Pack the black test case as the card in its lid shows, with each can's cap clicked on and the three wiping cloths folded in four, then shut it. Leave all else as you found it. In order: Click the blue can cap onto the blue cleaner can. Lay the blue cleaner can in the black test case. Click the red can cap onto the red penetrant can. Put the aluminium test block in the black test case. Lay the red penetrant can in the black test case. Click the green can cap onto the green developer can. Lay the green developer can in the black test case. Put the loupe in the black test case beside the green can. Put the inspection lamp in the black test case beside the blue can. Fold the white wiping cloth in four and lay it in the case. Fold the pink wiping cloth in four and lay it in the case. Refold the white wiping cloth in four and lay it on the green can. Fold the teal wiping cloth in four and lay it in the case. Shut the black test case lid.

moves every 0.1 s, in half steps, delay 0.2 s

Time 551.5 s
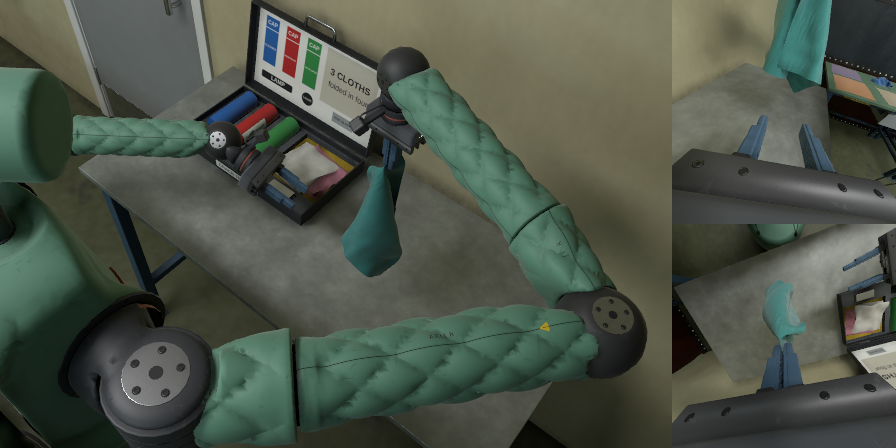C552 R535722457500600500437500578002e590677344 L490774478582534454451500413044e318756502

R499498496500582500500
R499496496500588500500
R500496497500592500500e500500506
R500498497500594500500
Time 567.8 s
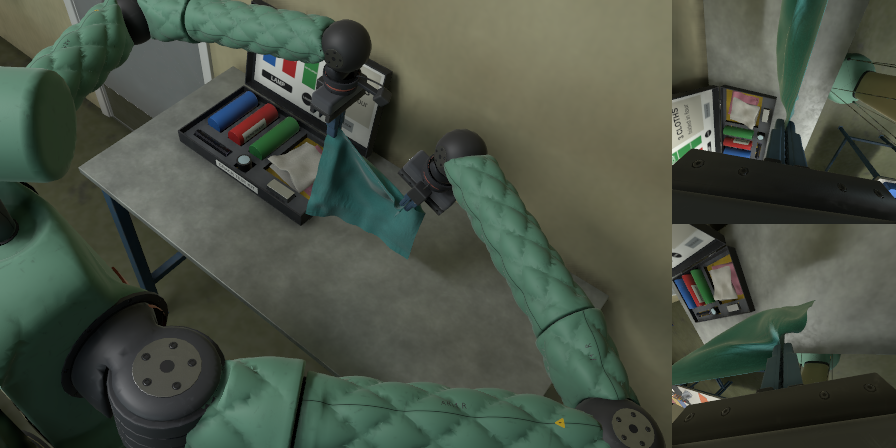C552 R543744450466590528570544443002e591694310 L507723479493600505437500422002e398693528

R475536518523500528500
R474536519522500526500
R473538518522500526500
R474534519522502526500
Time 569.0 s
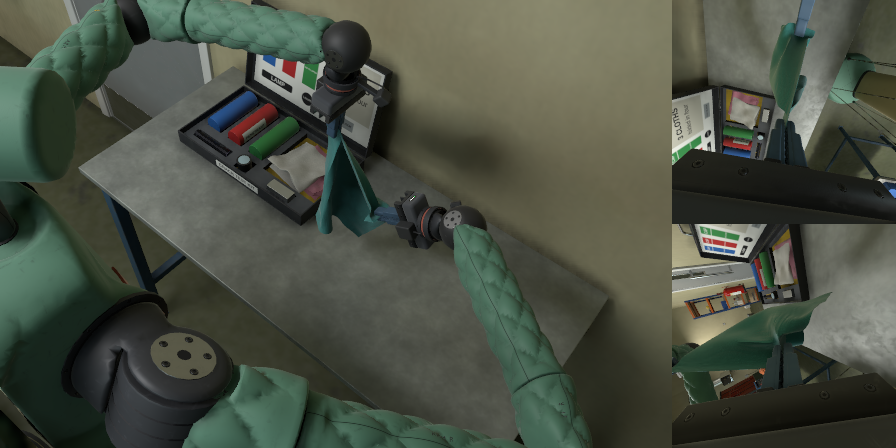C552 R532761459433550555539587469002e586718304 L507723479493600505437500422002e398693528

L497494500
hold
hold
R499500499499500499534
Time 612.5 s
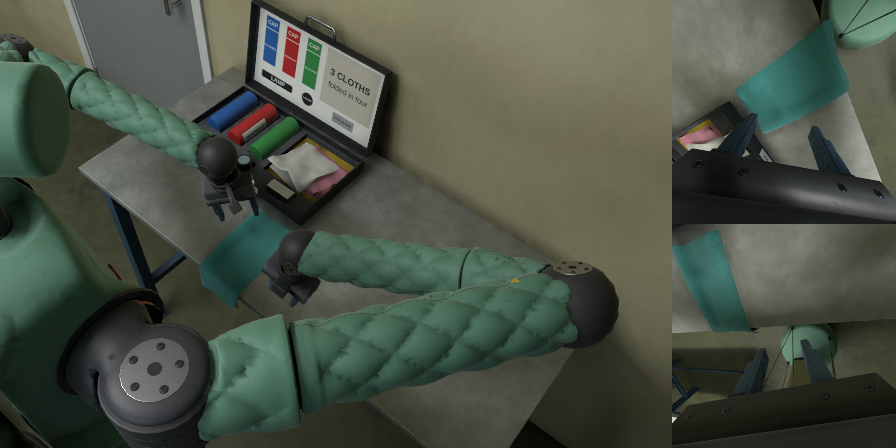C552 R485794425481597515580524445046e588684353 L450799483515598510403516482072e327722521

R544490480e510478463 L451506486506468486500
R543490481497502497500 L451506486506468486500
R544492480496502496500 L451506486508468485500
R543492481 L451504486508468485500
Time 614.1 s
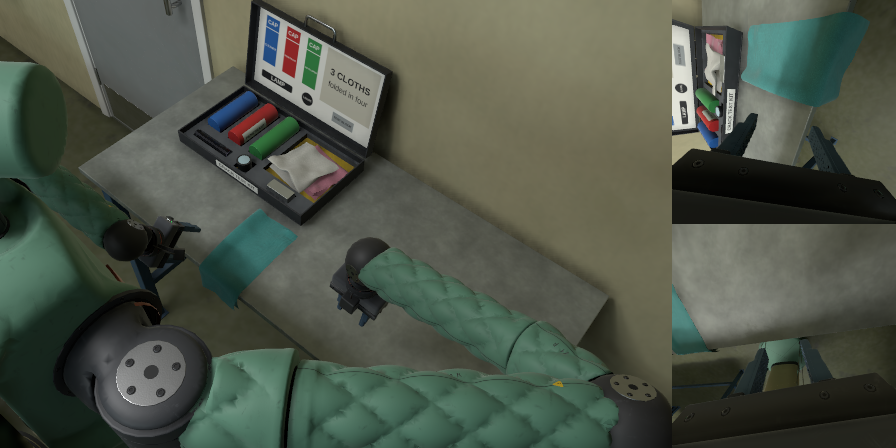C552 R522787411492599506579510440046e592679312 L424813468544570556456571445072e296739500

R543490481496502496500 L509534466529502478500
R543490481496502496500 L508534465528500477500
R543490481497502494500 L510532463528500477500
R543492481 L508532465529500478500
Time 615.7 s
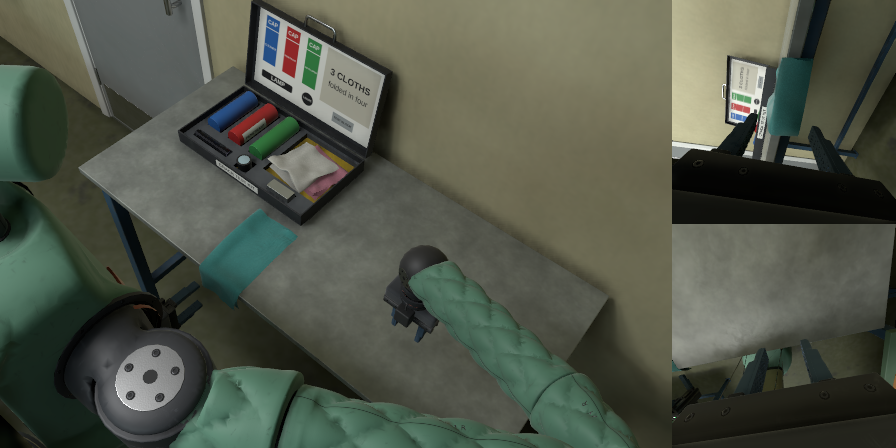C552 R547783401499600500578501437046e589679292 L429832449563507578495600495072e310773480

R497496500 L499498501
hold
L497500503
R497496500
hold
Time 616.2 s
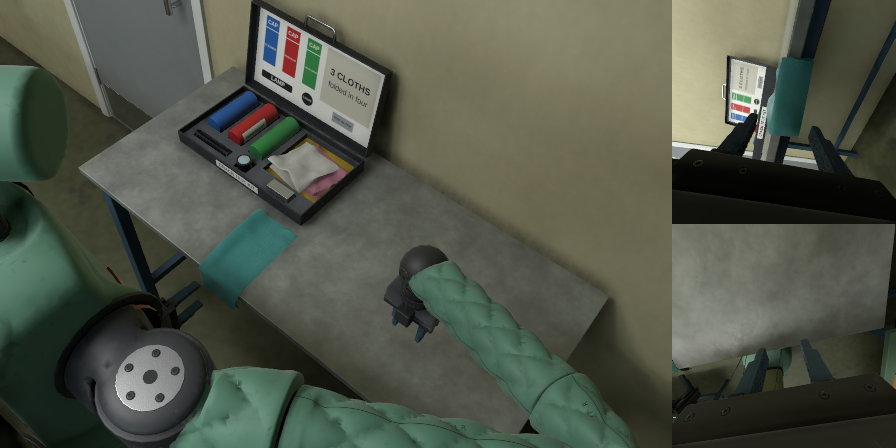C552 R547782401499600500578501437046e589679292 L429832449563507578495600495072e310773481

hold
L503498500501500499503
L508500500
L514502500503498497500
L517504500504496496500
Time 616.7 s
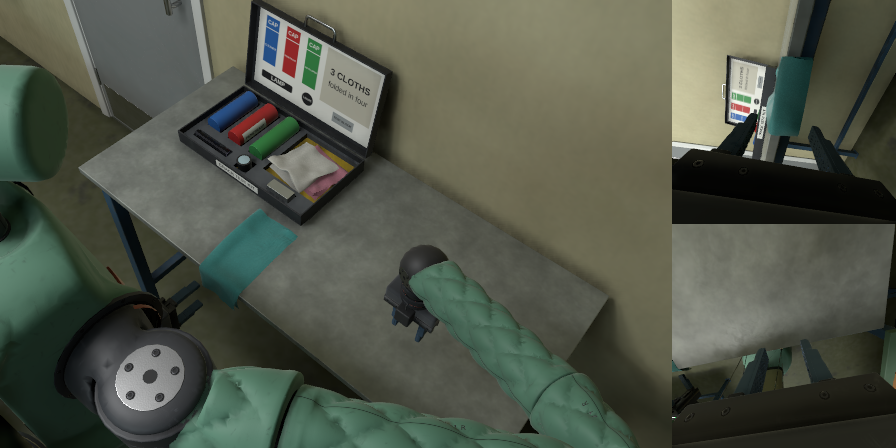C552 R547782401499600500578501437046e589679292 L429832449563506578496600495072e310774480

L521506502506494495500
L525506506506494495500
L525504512
L522502518501498499500e525506509
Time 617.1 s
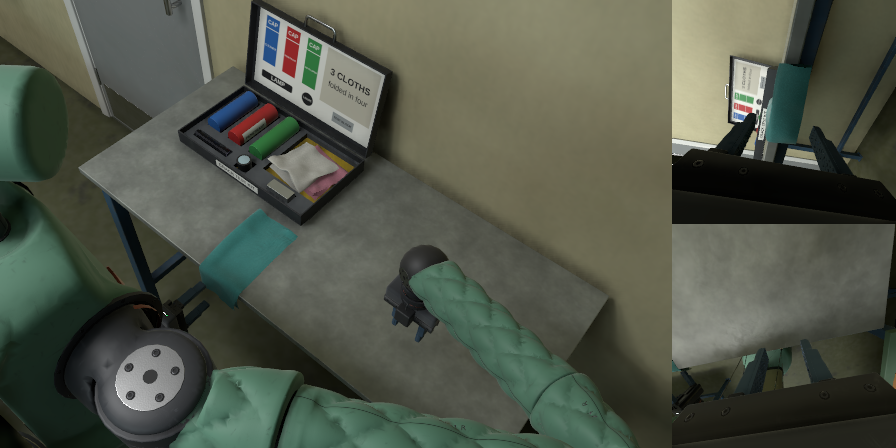C552 R547782401499600500578501437046e589679292 L434834450560502580499600499075e315778478

L519500520
L519498523
L518498525
L518498525
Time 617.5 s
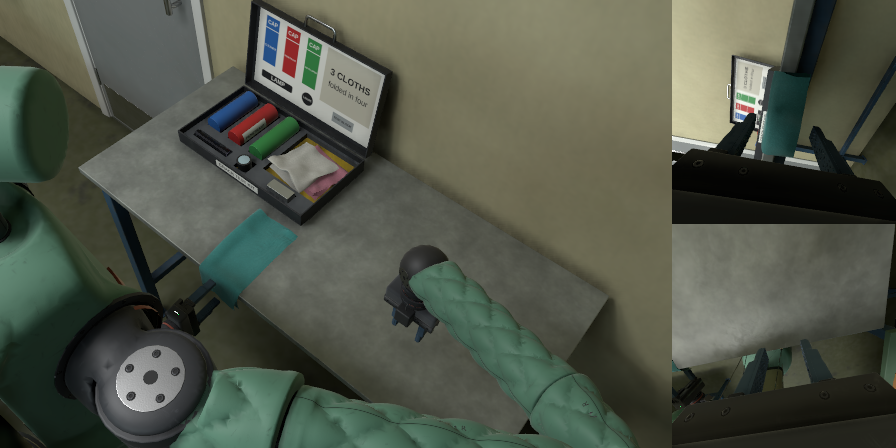C552 R547782401499600500578501437046e589679292 L439835454559500581500600500075e319779480

L516498523
L512498519
L510498513
L505498509
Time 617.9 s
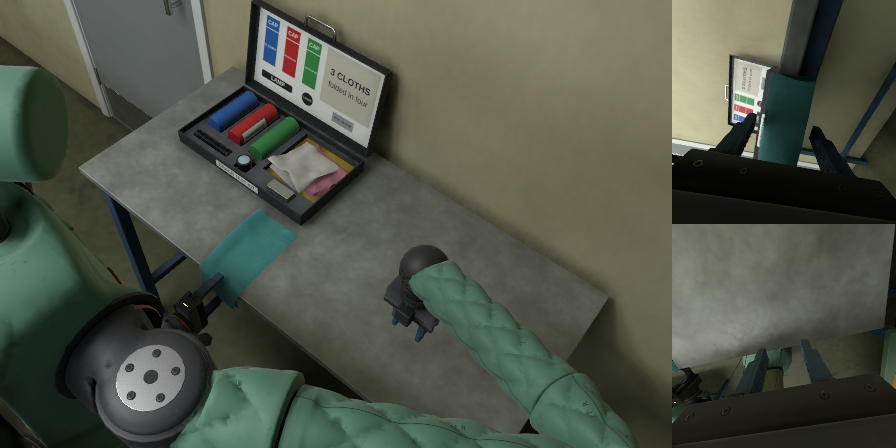C552 R547782401499600500578501437046e589679292 L443835459559500581500600500075e320778481

L503498506
hold
hold
hold
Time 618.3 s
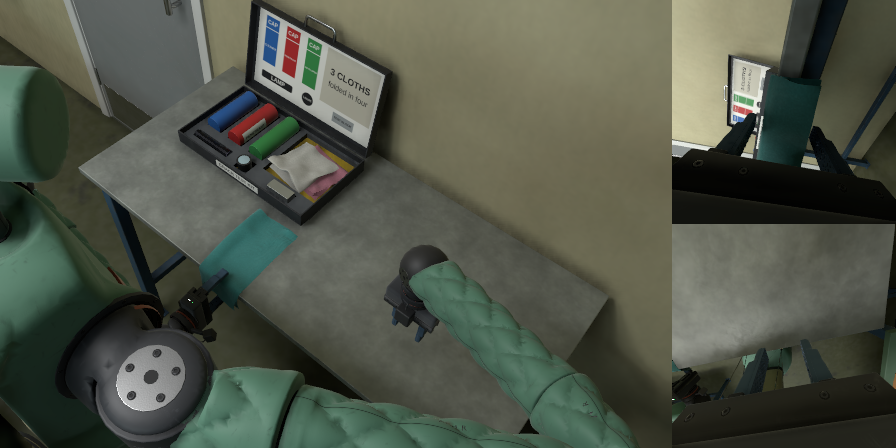C552 R547782401499600500578501437046e589679292 L445835461559500581500600500075e321778481

hold
L496496498
L496492498
L496488498e505494509
L496486498
L494486497
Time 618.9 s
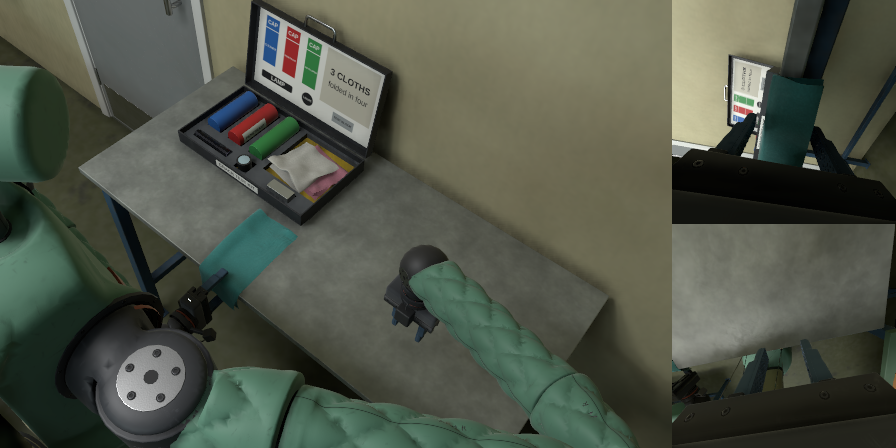C552 R547782401499600500578501437046e589679292 L444834460559500581500600500075e321778482

L493486493
L489488488501500499500
L488492487
L486494485
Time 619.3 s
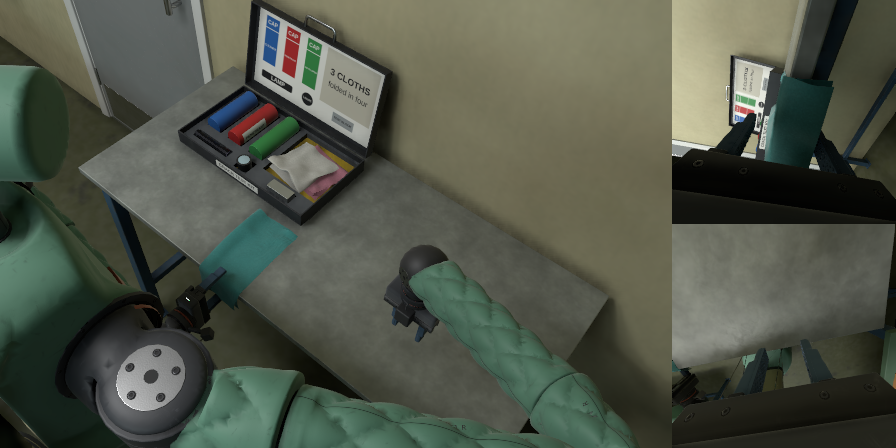C552 R547782401499600500578501437046e589679292 L443831459559500581500600500075e320777482

L486492485
L486490488
L488488490
L489486488
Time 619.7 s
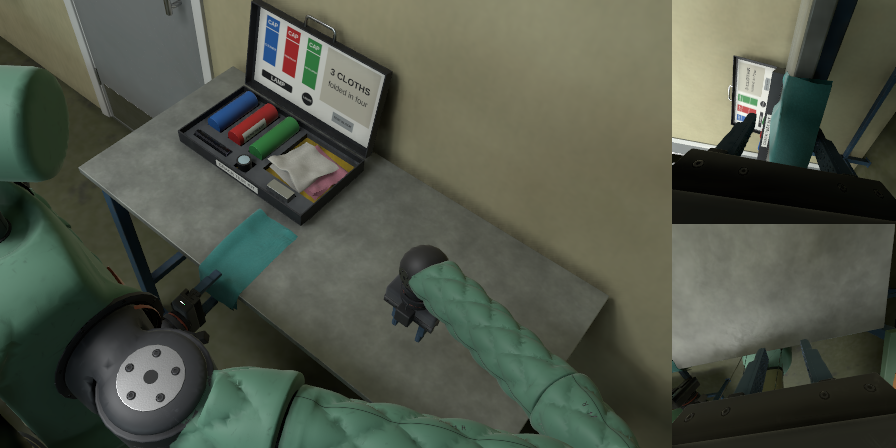C552 R547782401499600500578501437046e589679292 L441830456559500581500600500075e318777481

L490486490
L492484491
L490484493
L490482493e501496507
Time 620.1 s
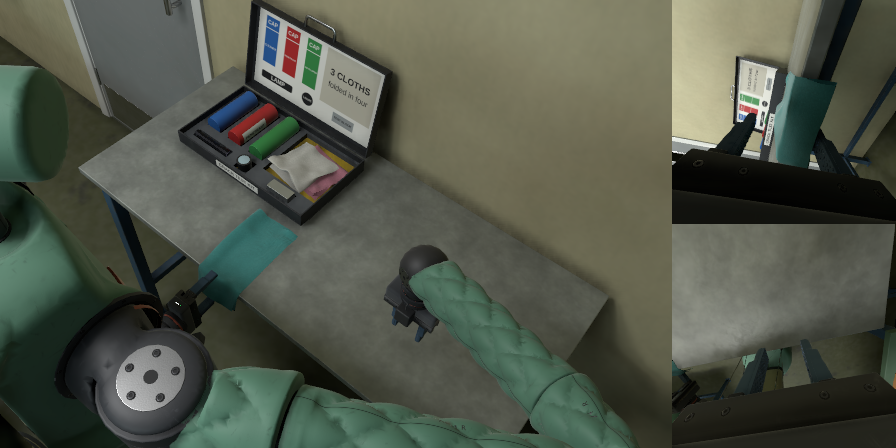C552 R547782401499600500578501437046e589679292 L439827454559500581500600500075e316777481

L493482493e503494509
L495482494
L495482494
L494482497
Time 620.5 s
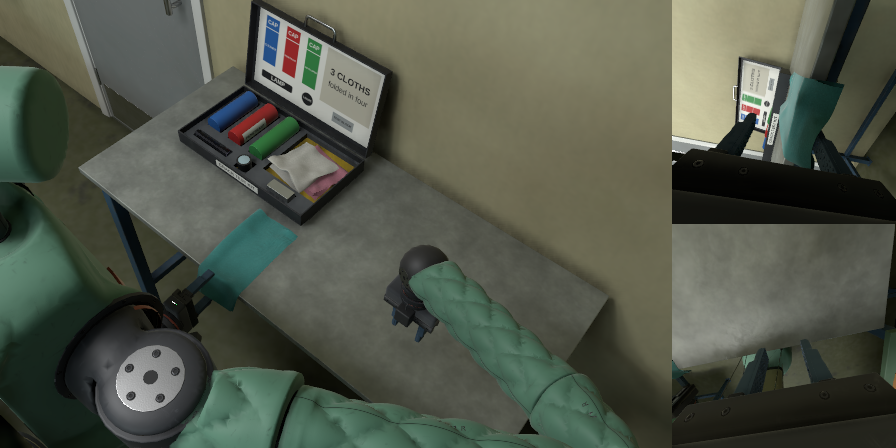C552 R547782401499600500578501437046e589679292 L438824453559500581500600500075e316776482

L496484498
L496488498
L497490497
hold
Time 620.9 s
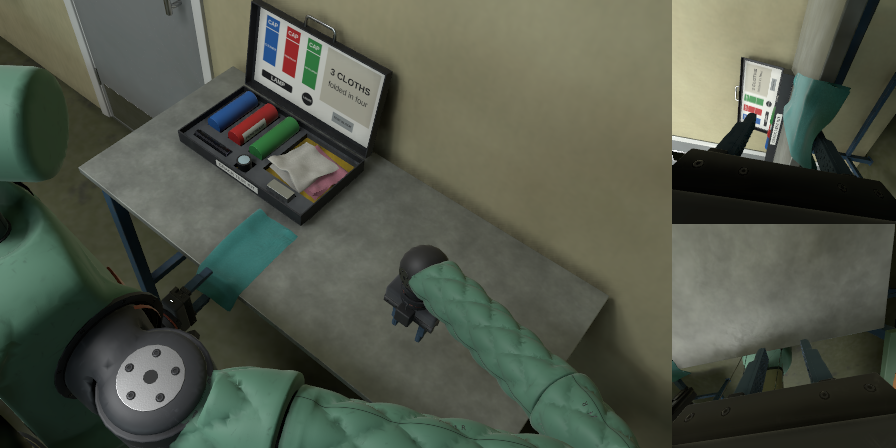C552 R547782401499600500578501437046e589679292 L438821452559500581500600500075e315775482

hold
hold
L497500500500500500495
L497502500
L497504500
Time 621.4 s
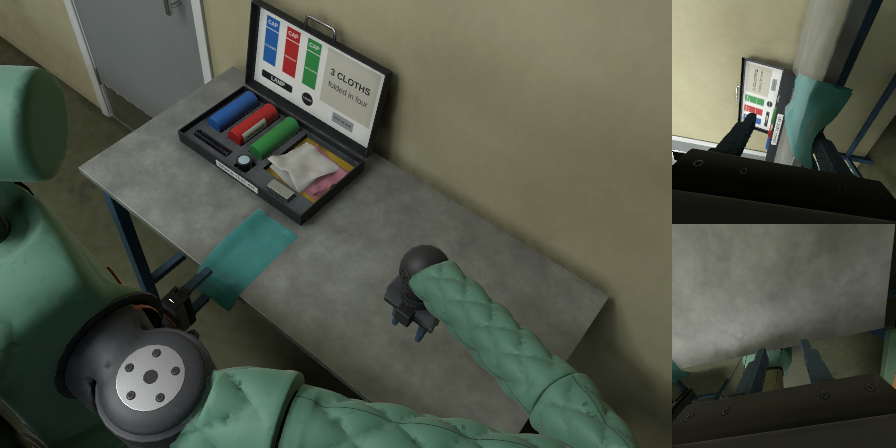C552 R547782401499600500578501437046e589679292 L438821452559500581500600500075e315775482

L497504500500500500495
L497504500
L497504500500500500495
L497504500
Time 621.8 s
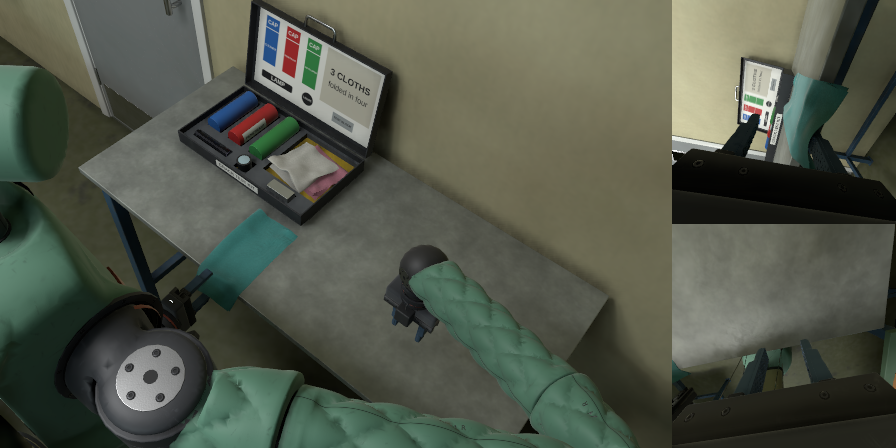C552 R547782401499600500578501437046e589679292 L438822452559500581500600500066e315775482

L497502500500500500495
L499502499
L499504499500500500495
L497504500
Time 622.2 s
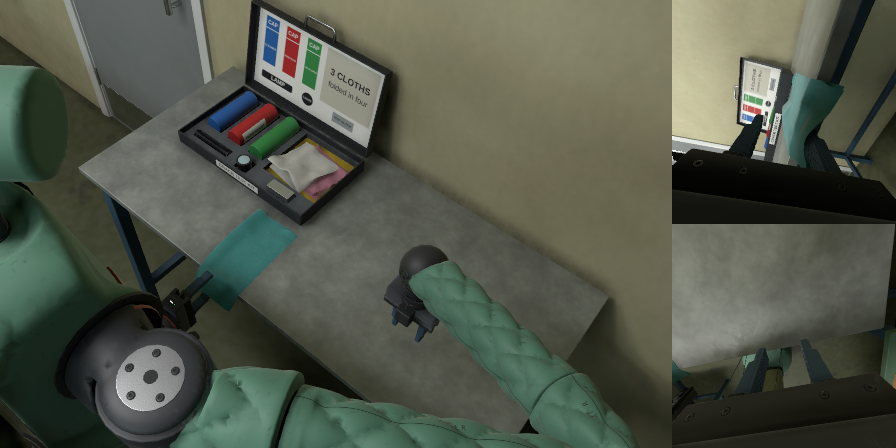C552 R547782401499600500578501437046e589679292 L438823452559500581500600500056e315775481

L497504500499500499495
L497504500
L497504500500500500495
L499504501
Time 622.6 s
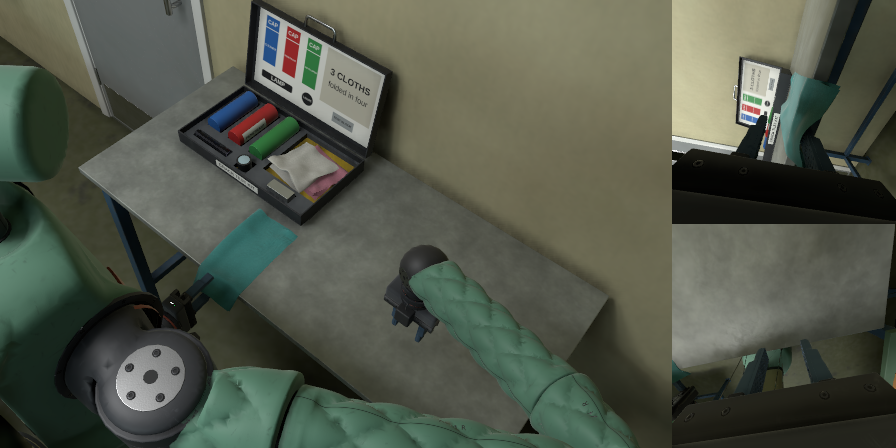C552 R547782401499600500578501437046e589679292 L438824452559500581500600500046e315776481

L497504500500500500495
L499502499
L499502499500500500495
L497504500
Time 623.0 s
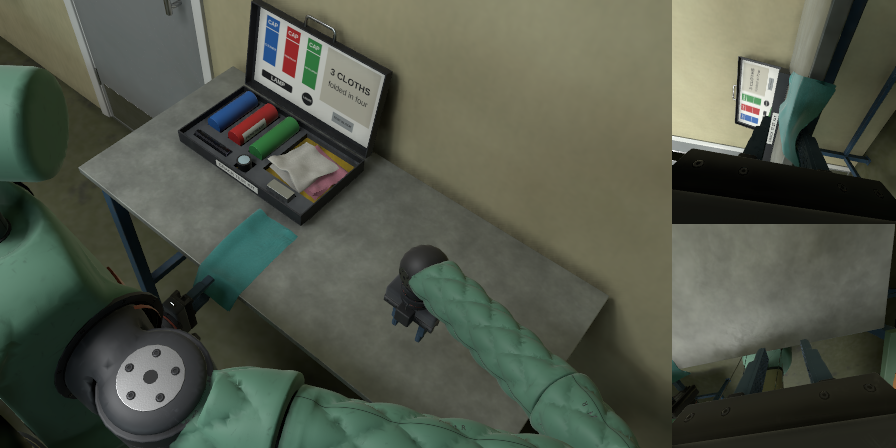C552 R547782401499600500578501437046e589679292 L438825452559500581500600500036e315776481

L497504500501500499495
L497504500
L497504500500500500495
L497504500e508500506
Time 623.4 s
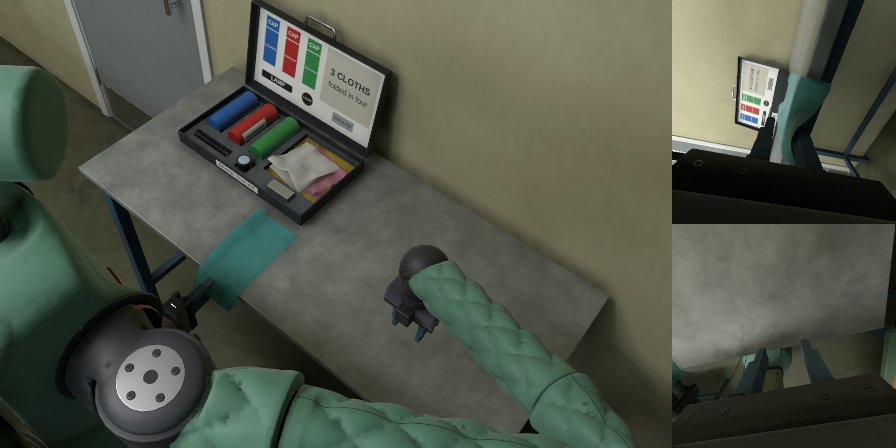C552 R547782401499600500578501437046e589679292 L438826452559499581500600501026e316777480

L497502500500500500495
L499502501
L499504501500500500495
L497504500
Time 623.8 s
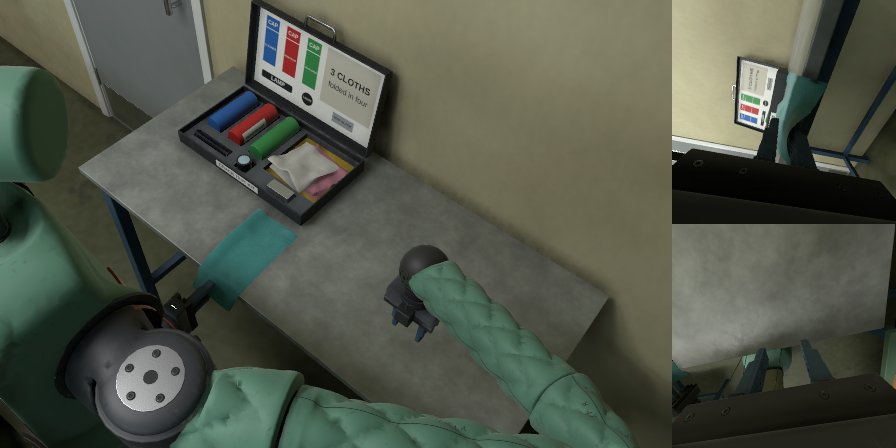C552 R547782401499600500578501437046e589679292 L438827452559500581500600500016e316777481

L497502500500500500497
L497500500
L499500499500500500497
hold
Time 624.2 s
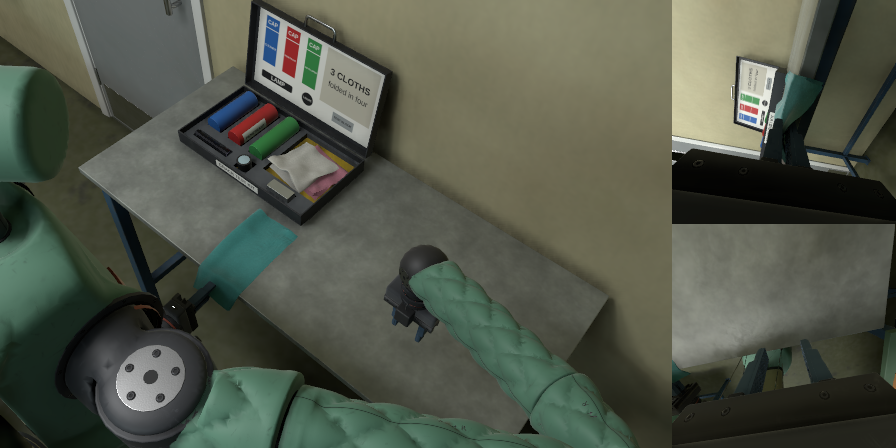C552 R547782401499600500578501437046e589679292 L438828452559500581500600500006e316777480

hold
hold
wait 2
L500488503496500501500
L501478507491500505500
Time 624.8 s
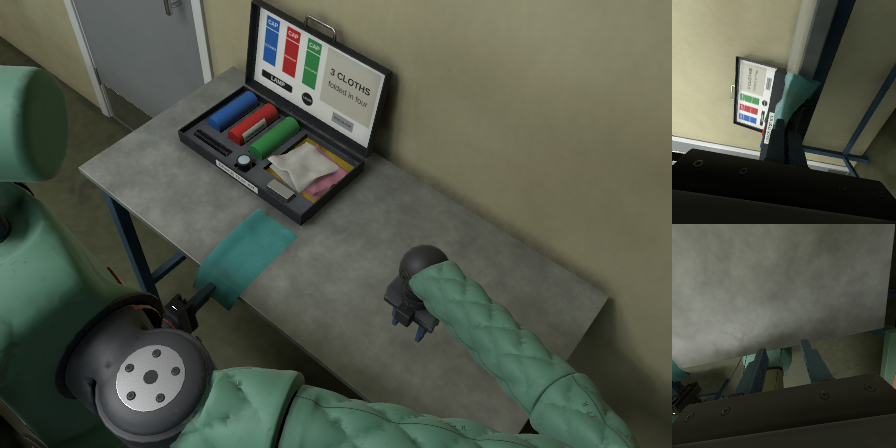C552 R547782401499600500578501437046e589679292 L438829452559500581500600500002e317777480

L505468511487500510500
L508458514481500512500
L511448517477500516500e493466531
L511442520474500519500e496462537
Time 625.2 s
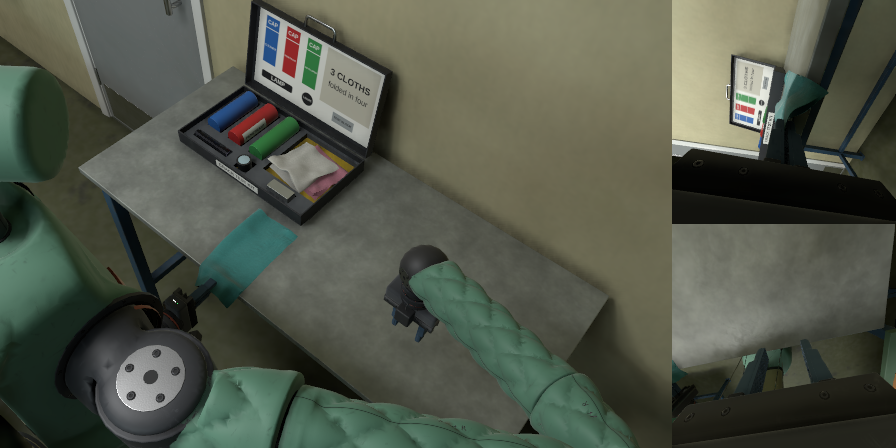C552 R547782401499600500578501437046e589679292 L439824454559509580495600493002e314774483

L512440522473500518500e499462537
L512440522473500518500
L514438520474500519500
L512440522474500519500
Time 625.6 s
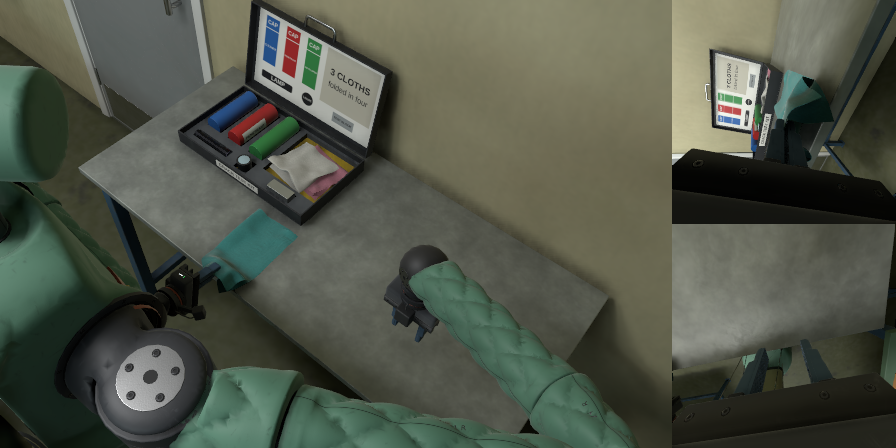C552 R547782401499600500578501437046e589679292 L442812458556532576482595474002e313766490

L513436523474500519500
L513438523474502519500e524458543
L515438524473502520500
L516438526473502520500
